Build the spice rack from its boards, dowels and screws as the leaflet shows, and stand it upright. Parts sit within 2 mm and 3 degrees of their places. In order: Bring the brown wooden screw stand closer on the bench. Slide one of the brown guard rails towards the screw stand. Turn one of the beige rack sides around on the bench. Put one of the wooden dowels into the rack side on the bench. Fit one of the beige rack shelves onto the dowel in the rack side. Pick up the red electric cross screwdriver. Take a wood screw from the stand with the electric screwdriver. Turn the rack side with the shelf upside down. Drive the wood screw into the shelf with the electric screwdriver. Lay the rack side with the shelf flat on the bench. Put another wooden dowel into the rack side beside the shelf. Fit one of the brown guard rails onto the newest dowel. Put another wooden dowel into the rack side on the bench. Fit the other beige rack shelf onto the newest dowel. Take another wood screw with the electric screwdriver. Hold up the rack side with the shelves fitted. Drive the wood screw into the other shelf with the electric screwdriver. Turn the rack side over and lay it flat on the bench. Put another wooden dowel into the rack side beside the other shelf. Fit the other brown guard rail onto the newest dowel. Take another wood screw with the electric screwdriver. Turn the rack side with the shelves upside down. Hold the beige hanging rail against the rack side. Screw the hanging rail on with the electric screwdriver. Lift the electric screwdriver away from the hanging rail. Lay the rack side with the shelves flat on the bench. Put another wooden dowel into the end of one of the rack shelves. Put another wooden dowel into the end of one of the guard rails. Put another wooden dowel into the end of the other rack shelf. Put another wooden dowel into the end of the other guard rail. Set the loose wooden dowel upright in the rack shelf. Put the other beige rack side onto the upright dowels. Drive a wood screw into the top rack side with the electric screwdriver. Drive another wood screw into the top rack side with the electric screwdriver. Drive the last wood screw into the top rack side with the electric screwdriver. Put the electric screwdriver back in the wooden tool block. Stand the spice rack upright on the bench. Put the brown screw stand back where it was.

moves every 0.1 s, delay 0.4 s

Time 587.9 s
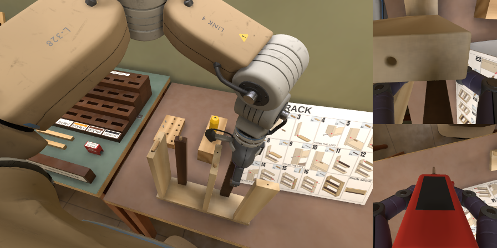C549 R598585264500600500415500552035t500473645i500524646e622509218 L534613307501600500528499596033t500525646i500476647e486519323

L497446497
L496449499
L488459503
L477470507e476478499
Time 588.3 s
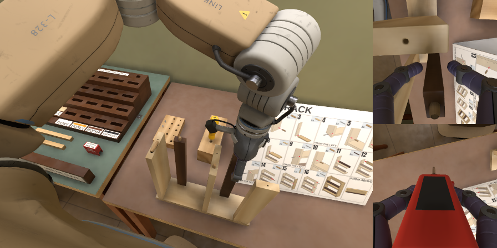C549 R597585263500600500415500552035t500473645i500524646e622509217 L533600307500600500528499596033t500525646i500476647e483510319

L463482510e465480505
L453490512e458488512
L448494513e454495515
L448495514e454499513
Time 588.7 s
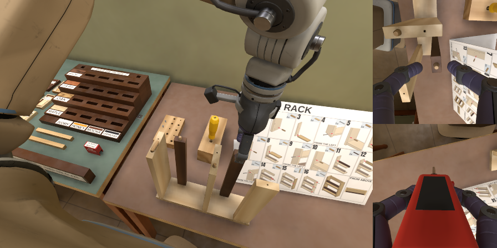C549 R597585264500600500415500552035t500473645i500524646e622509217 L528583308501600501528499596033t500525646i500476647e474499318

L454498512e459501510
L465503509499500501500
L479511505
L491517501
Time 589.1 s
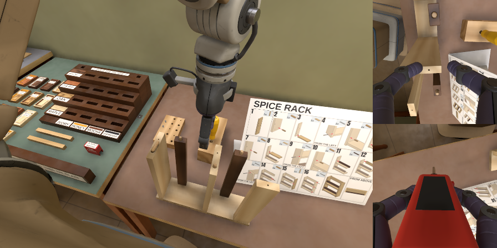C549 R598585263500600500415500552035t500473645i500524646e622509217 L508580314501600501528499596033t500525646i500476647e454496323

L498513499
hold
hold
hold
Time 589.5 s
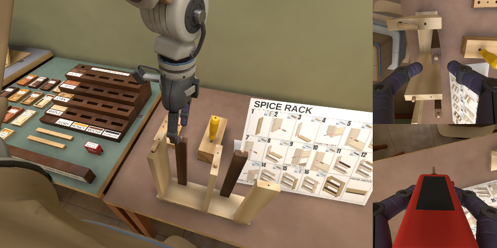C549 R598585263500600500415500552035t500473645i500524646e623509217 L498584317500600500528500596033t500525646i500476647e446499327

L498492499500498500500
L497486499500495500500
L496489498500491500500
L494496498500487500500
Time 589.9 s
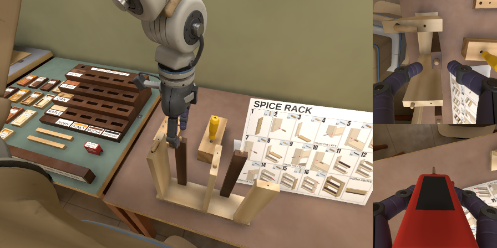C549 R598585263500600500415500552035t500473645i500524646e622509217 L498585317500600500528500596033t500525646i500476647e446499327

L493499497500484500500
L493500497500482500500
L493500497500482500500
L492499497500482500500e495499499
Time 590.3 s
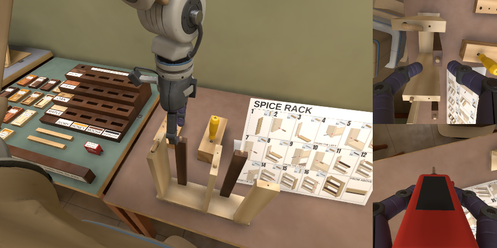C549 R598585263500600500415500552035t500473645i500524646e622509217 L497582317500600500516500599033t500525646i500476647e444498326

L492499496500482500500
L493499496500482500500
L493500496500482500500
L492500497500482500500
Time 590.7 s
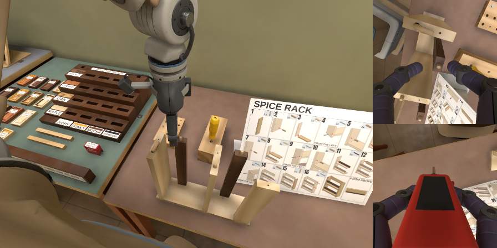C549 R598585263500600500415500552035t500473645i500524646e622509217 L494582316500600500489500599033t500525646i500476647e442498326

L492499497500481500500
L493499496500482500500
L493499496500482500500
L492499497500482500500
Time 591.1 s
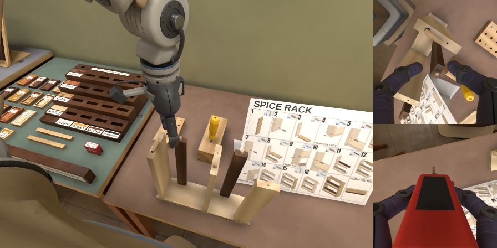C549 R598585263500600500415500552035t500473645i500524646e622509217 L491582314500600500463500593033t500525646i500476647e439498327

L492499497500482500500
L493500496500482500500
L493500496500482500500e496499499
L493499497500481500500e495499498
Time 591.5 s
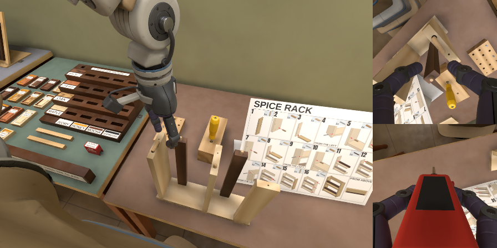C549 R598585263500600500415500552035t500473645i500524646e622509217 L489582313500600500439500579033t500525646i500476647e437499327

L493499497499482500500e495500499
L493499496499484500500
L494499497500487500500
L495499498500490500500
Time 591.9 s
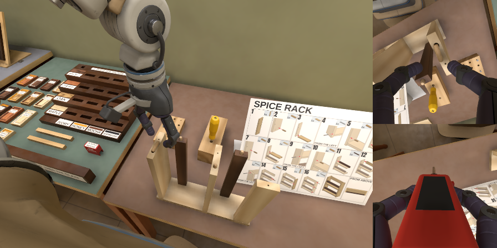C549 R598585263500600500415500552035t500473645i500524646e622509217 L486582312500600501420500560033t500525646i500476647e434499327

hold
hold
L500499498500500500500
hold
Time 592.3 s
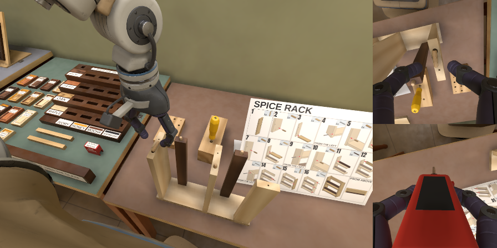C549 R598585263500600500415500552035t500473645i500524646e623509217 L484583312500600500409500542033t500525646i500476647e432499326

L499499499
hold
Lt500507502i500493502
Lt500523504i500477504
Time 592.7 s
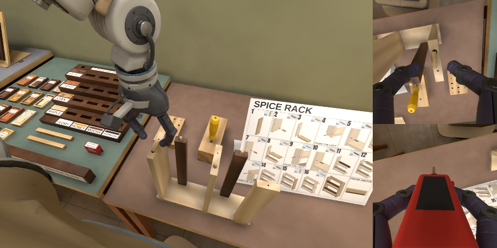C549 R598585263500600500415500552035t500473645i500524646e623509217 L483583312500600500409500541033t500525646i500476647e432499326

Lt500539502i500461502
Lt500538499i500458498
Lt500529496i500469496
hold
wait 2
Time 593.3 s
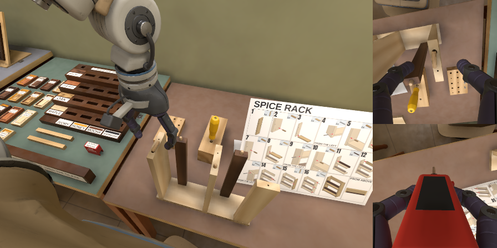C549 R598585263500600500415500552035t500473645i500524646e623509217 L483583312500600500409500541088t500553650i500449651e432499326

Lt500495500i500505499
Lt500488500i500512500
Lt500488500
Lt500490499i500511499
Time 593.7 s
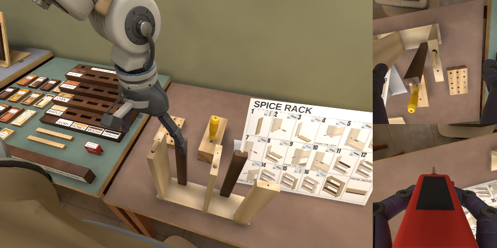C549 R598585263500600500415500552035t500473645i500524646e623509217 L484583312500600500409500541126t500574646i500426647e432499326

Lt500493499i500510499
Lt500495500i500511500
Lt500495500i500512500
Lt500494500i500512498
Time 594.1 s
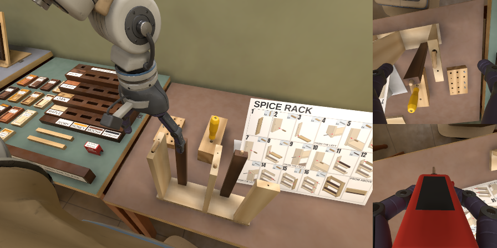C549 R598585263500600500415500552035t500473645i500524646e623509217 L484583312500600500409500541109t500563647i500437647e432499326

Lt500493500i500512495
Lt500492500i500512489
Lt500492500i500513486
Lt500492497i500511489
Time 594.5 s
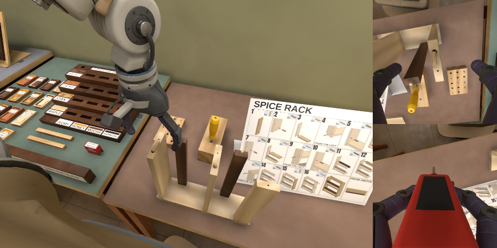C549 R598585263500600500415500552035t500473645i500524646e623509217 L484583312500600500409500541089t500556646i500450647e432499326

Lt500492493i500510493
Lt500492490i500509498
Lt500488486i500513499
Lt500489490i500507500
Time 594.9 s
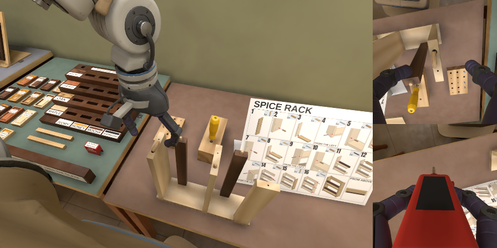C549 R598585263500600500415500552035t500473645i500524646e623509217 L484583312500600500409500541063t500546646i500467635e432499326

Lt500491494i500505500
Lt500494498i500503500
Lt500495500
Lt500495500
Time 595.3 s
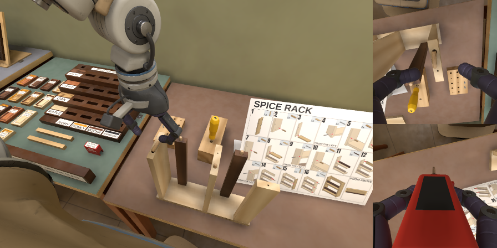C549 R598585263500600500415500552035t500473645i500524646e623509217 L484583312500600500409500541038t500533634i500479631e432499326

Lt500493500
hold
Lt500495500
Lt500501500i500501500
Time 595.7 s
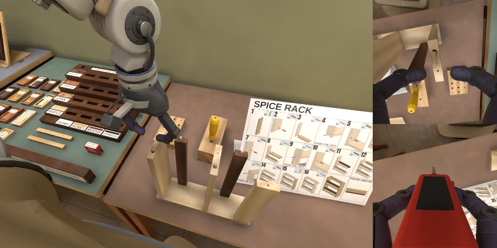C549 R598585263500600500415500552035t500473645i500524646e623509217 L484583312500600500409500541026t500525630i500483631e432499326

Lt500500499i500504498
Lt500498500i500501500
Lt500498499i500503499
Lt500498500i500498501
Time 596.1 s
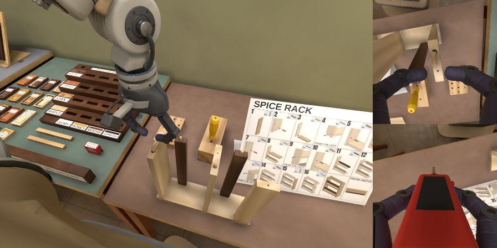C549 R598585263500600500415500552035t500473645i500524646e623509217 L484583312500600500409500541019t500519630i500483631e432499326

hold
hold
hold
hold
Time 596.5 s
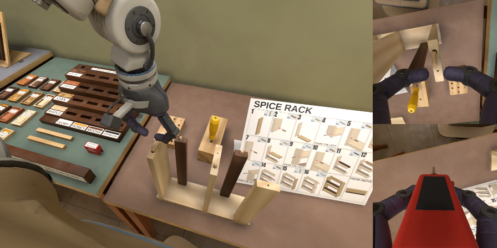C549 R598585263500600500415500552035t500473645i500524646e623509217 L484583312500600500409500541016t500518630i500485630e432499326

L500499498
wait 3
L499508498500498500500t500499500i500502499
L498516497t500497499i500505498
L498515498500498500500t500499500i500501499
